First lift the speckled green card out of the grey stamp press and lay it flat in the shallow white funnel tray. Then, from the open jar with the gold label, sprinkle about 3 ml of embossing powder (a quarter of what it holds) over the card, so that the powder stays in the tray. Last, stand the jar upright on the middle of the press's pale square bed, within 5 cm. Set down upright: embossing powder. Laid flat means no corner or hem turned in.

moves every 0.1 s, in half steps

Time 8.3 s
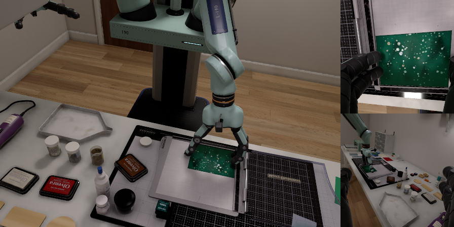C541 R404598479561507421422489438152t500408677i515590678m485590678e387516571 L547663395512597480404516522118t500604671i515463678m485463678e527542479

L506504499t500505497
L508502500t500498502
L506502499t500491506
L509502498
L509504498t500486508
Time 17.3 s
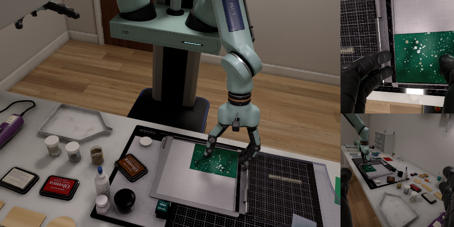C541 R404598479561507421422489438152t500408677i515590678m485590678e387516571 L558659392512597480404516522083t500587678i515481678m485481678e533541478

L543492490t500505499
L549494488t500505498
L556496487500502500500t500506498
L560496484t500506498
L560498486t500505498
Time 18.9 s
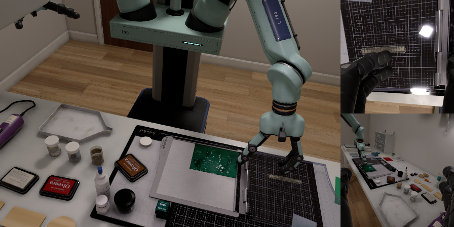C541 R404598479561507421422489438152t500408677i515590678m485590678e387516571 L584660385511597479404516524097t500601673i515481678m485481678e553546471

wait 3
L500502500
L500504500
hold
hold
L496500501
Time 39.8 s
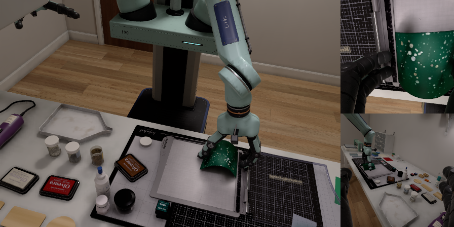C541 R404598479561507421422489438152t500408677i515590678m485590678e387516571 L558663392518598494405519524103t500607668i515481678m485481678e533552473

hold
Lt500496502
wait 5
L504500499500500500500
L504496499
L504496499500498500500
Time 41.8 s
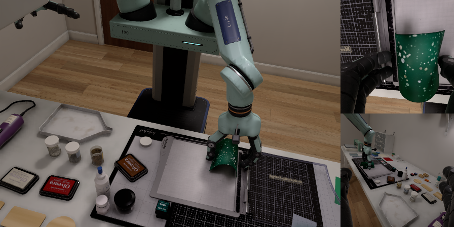C541 R404598479561507421422489438152t500408677i515590678m485590678e387516572 L558662391516598494404517524077t500580677i515481678m485481678e534551472

Lt500479502
Lt500483500
Lt500493499
Lt500507498
Lt500517497
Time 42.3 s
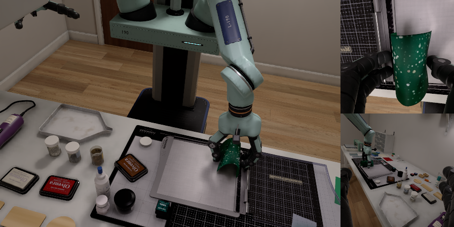C541 R404598479561507421422489438152t500408677i515590678m485590678e387516571 L558663391516598494404517524060t500564677i515481678m485481678e534551472

Lt500519496
Lt500517496
Lt500511498
Lt500498502
Lt500490504
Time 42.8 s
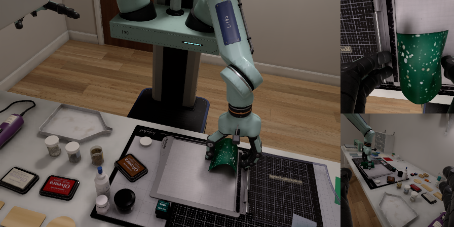C541 R404598479561507421422489438152t500408677i515590678m485590678e387516571 L558663391517598494404518524083t500587673i515481678m485481678e534552472

Lt500485504
Lt500481505
Lt500480504
Lt500483504
Lt500490502
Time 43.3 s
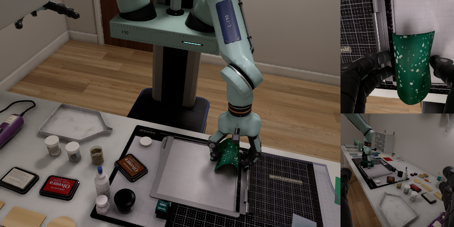C541 R404598479561507421422489438152t500408677i515590678m485590678e387516572 L558662391516599494404517524064t500568679i515481678m485481678e534551472

Lt500502500
Lt500512497
L502504500t500519495
L496504501500500500500t500520495
L491504502500500502500t500519494
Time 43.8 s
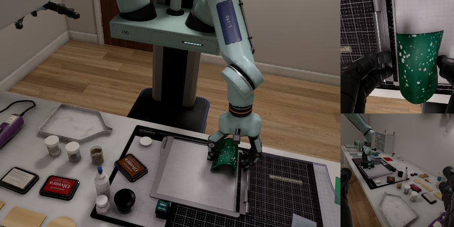C541 R405598479561507421422489438152t500408677i515590678m485590678e387516571 L558663391516599494404517523080t500584675i515481678m485481678e534551472

L491502502502500502500t500499500
L489500504502500502500t500488503
L487500504t500484504
L487500504t500489503
L485500503t500494501
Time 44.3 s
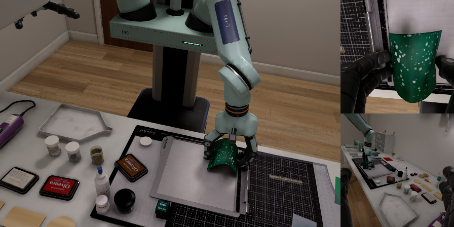C541 R404598479561507421422489438152t500408677i515590678m485590678e387516572 L555663392514599495404515524074t500578676i515481678m485481678e533551473

L485498503
L483498503
L487496504
L489494502
L491488502
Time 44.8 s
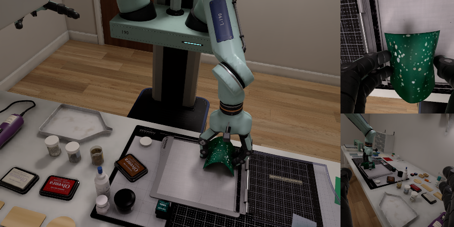C541 R404598479561507421422489438152t500408677i515590678m485590678e387516571 L551662393514599495404515523072t500575676i515481678m485481678e531550474

L494484501
L496480501
L496480501
L498480502
L498482502
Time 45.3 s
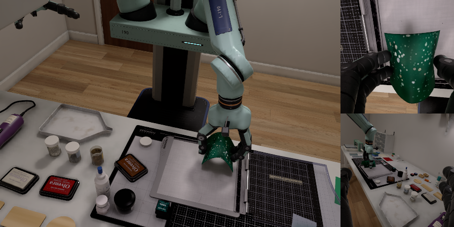C541 R404598479561507421422489438152t500408677i515590678m485590678e387516571 L550657393514599495404515524072t500575676i515481678m485481678e531547475

L500486500
hold
L500498500
hold
hold
L489498504
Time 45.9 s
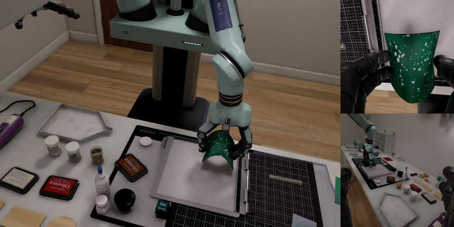C541 R404598479561507421422489438152t500408677i515590678m485590678e387516571 L550656393514599495404515524072t500575676i515481678m485481678e530547476

L478498508
L461496512
L450494516
L434492521
L419492527
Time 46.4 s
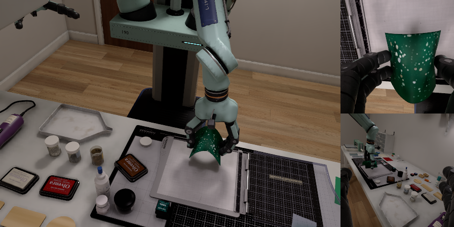C541 R404598479561507421422489438152t500408677i515590678m485590678e387516571 L539655397514599495404515523072t500575676i515481678m485481678e524545479

L406494532500500502500
L399496535
L397498534498500502500
L397500534
L397500534498502502500
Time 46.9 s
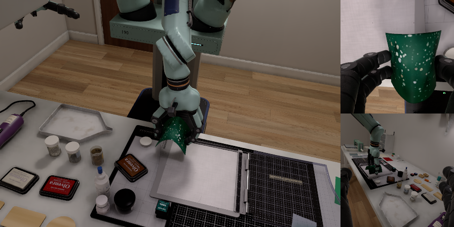C541 R404598479561507421422489438152t500408677i515590678m485590678e387516571 L513654406513599493404515523072t500575676i515481678m485481678e511543488

L395498534
L395500536498500502500
L395500536497500504500e447512540
L397500536
L397498534
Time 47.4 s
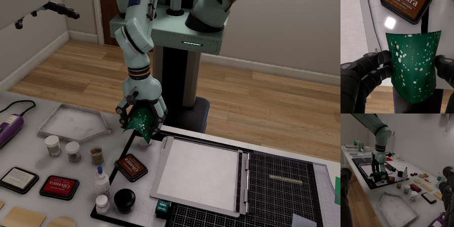C541 R404598479561507421422489438152t500408677i515590678m485590678e387516572 L486654415512599491404514524072t500575676i515481678m485481678e497545498

L397500534498500502500
L397500534
L397500536498502502500
L397500534497502504500
L395500534
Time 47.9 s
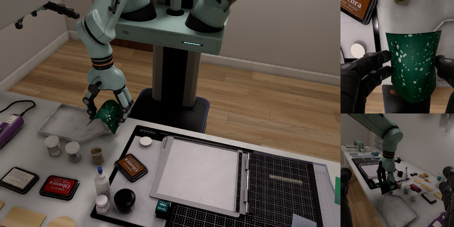C541 R404598479561507421422489438152t500408677i515590678m485590678e387516572 L459653424511599489404513524072t500575676i515481678m485481678e487552507

L397500534498500502500
L404504532498500502500
L415510528
L430518523
L445524518500500502500
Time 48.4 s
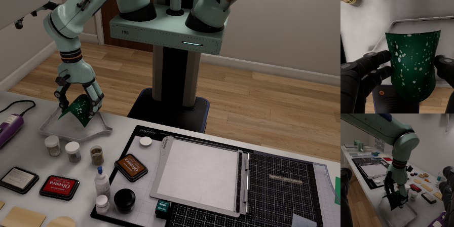C541 R404598479561507421422489438152t500408677i515590678m485590678e387516572 L438655431510599488404513524072t500575676i515481678m485481678e480564510

L461522511
L474516505
L487510502
hold
hold
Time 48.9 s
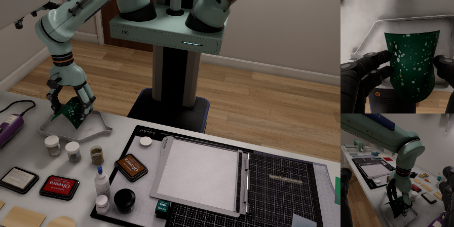C541 R404598479561507421422489438152t500408677i515590678m485590678e387516572 L430659433510599488404512523072t500575676i515481678m485481678e479570508

hold
L500506500
L500512500
L500520498498500500500
L500522498
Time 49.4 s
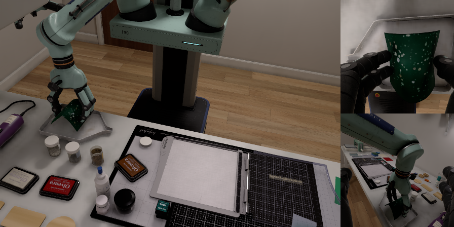C541 R404598479561507421422489438152t500408677i515590678m485590678e387516572 L430661433510599487404512523072t500575676i515481678m485481678e478571508

L502522500
L500516500500502502500
L500508500
hold
hold
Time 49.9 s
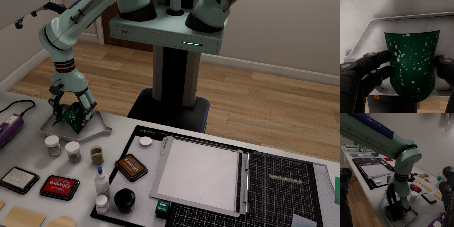C541 R404598479561507421422489438152t500408677i515590678m485590678e387516572 L430665433509599487404512524072t500575676i515481678m485481678e478572509

hold
Lt500501501i500492499m500492499
Lt500499502i500492500m500492500
Lt500500502i500491500m500491500
Lt500501501i500490500m500490500
Lt500504500i500490500m500490500
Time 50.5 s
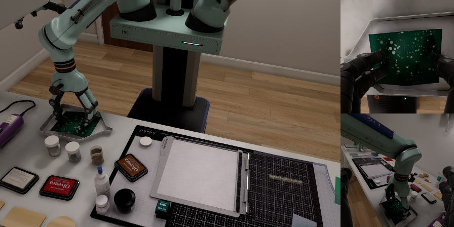C541 R404598479561507421422489438152t500408677i515590678m485590678e387516572 L430665433509599487404512524086t500577678i515469678m485468678e478572509

Lt500505500i500489500m500489500
Lt500505500i500489500m500489500
Lt500505500
Lt500506499i500495500
Lt500507499
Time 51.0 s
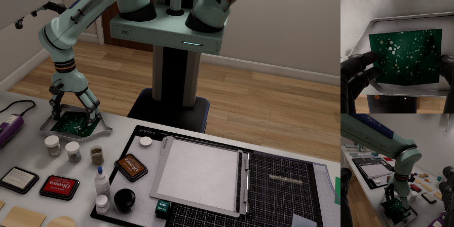C541 R404598479561507421422489438152t500408677i515590678m485590678e387516572 L430665433509599487404512524107t500586677i515456678m485456678e478572509

Lt500507498
hold
hold
L502488498498500498500
L509476498499500496500
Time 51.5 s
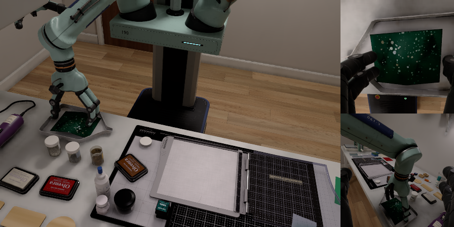C541 R404598479561507421422489438152t500408677i515590678m485590678e387516572 L430663433510599486404513524113t500592676i515456678m485456678e478572509

L530474492499500494500
L556480487500498492500
L573486482498498491500
L573490482498500491500
L553504488
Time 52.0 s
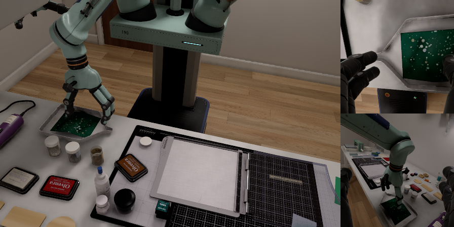C541 R404598479561507421422489438152t500408677i515590678m485590678e387516572 L444659429515598485405519523113t500592676i515456678m485456678e479563510

L532518492499500496500
L515524497
L506524499
hold
L500506500
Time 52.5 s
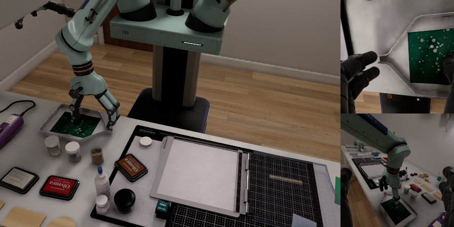C541 R404598479561507421422489438152t500408677i515590678m485590678e387516572 L448664428517597484405520523114t500592675i515456678m485456678e479564510

hold
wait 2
L500490500t500483501i500504500m500504500
L502472500t500480501i500505500m500505500
L506448499t500480501i500505500m500505500
L513430496500502500500t500486500i500505500m500505500e506460511
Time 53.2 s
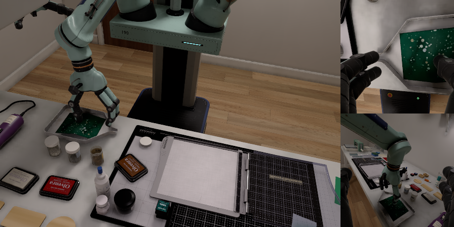C541 R404598479561507421422489438152t500408677i515590678m485590678e387516572 L449659428517597484405520523091t500573677i515460678m485460678e480560511

L524418484499508506500t500488500i500505500m500505500
L534420474497518514500t500488500
L534444462493530525500t500489500e546412503
L528472455487540532500t500489500e553422492
L522488449483546535500t500489500e569428473
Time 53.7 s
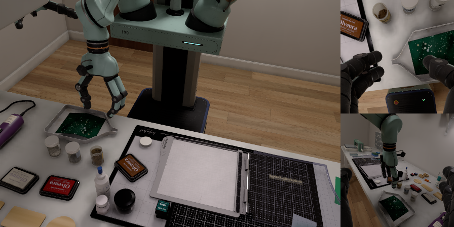C541 R404598479561507421422489438152t500408677i515590678m485590678e387516571 L455643421497598478409507542068t500556677i515465678m485465678e489541512

L523490447480548539500t500488500e599428446
L524492452479542534500t500488500e616440432
L521492457480534531500t500488500e618458430
L513492464480530527500t500497499i500503499m500503499e611476433
L513494466481528525500t500499500i500501500m500500499e607490434
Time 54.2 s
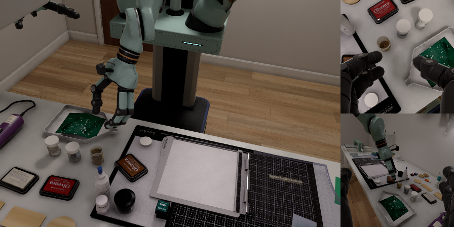C541 R404598479561507421422489438152t500408677i515590678m485590678e387516572 L459641409462587469430494571052t500539677i515465678m485465678e515528497

L513494468481526523500t500498500m500499500e606500438
L513496468480524520500t500494500i500502500m500502500e606510438
L512496470480522520500t500499500i500499500m500499501e608522438
L512502472482522521500t500499500e606534440
L511510474482520519500e601546443
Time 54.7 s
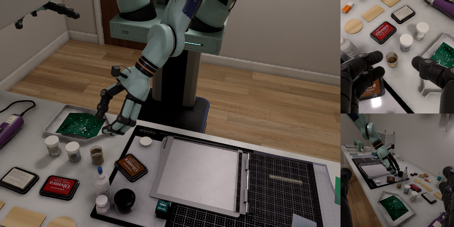C541 R404598479561507421422489438152t500408677i515590678m485590678e387516571 L461640401441573466447497585049t500537677i515466678m485465678e540532482

L509516475484516517500e588552448
L506522483489510512500
L504526491
L500520498
hold
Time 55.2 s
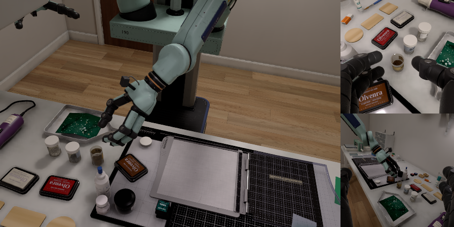C541 R404598479561507421422489438152t500408677i515590678m485590678e387516571 L462645398433565465454500589049t500537677i515465678m485465678e553541473

hold
hold
L498502500
L496510497
L493520496
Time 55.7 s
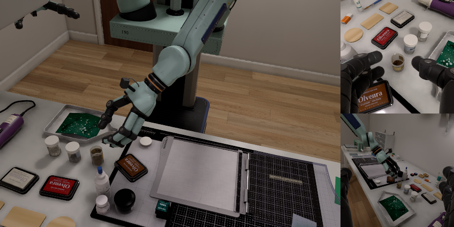C541 R404598479561507421422489438152t500408677i515590678m485590678e387516571 L462645397433565465454500589049t500537677i515465678m485465678e553542473

L485538493500502502500
L480550490
L478560487
L476558487
L480550488
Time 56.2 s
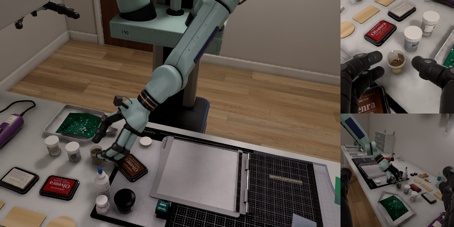C541 R404598479561507421422489438152t500408677i515590678m485590678e387516572 L456660395432565466455500589049t500537677i515465678m485465678e551555467

L484536489
L487524491
L489518494
L493510496
hold
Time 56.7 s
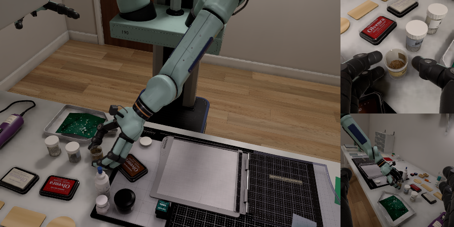C541 R404598479561507421422489438152t500408677i515590678m485590678e387516572 L454665393432564466455500589049t500537677i515465678m485465678e548562465

hold
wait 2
Lt500496500i500504500m500504500
Lt500495500i500505500m500506500
Lt500495500i500505500
Lt500495500i500505500m500506500
